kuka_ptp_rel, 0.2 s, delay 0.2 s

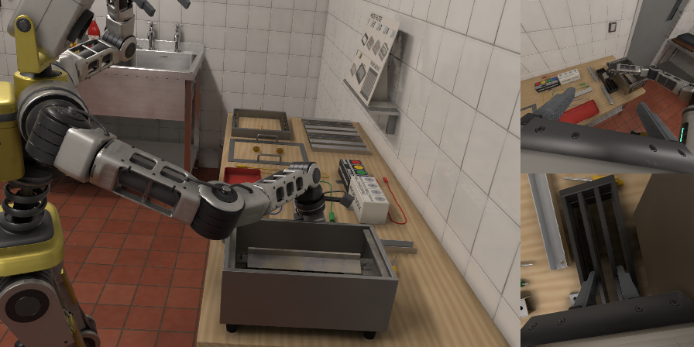R joints 65 34 -69 67 -127 77 57, 607 -279 32, 30 -15 -94, -43 -90 1, 35. L joints 98 40 -23 110 -75 102 15, 345 132 539, 46 -69 -56, -87 -48 -12, 110. Torso joints 465. Base. Camera -10 -1084 657, 43 81 -40, 90 -44 8

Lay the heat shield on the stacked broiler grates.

R: PTP_REL {A1 0.39, A2 0.19, A3 0.10, A4 0.46, A5 0.17, A6 0.56, A7 0.05}
R: GRIP(49.7)
L: PTP_REL {A1 0.03, A2 0.08, A3 0.10, A4 0.07, A5 0.10, A6 0.03, A7 0.06}
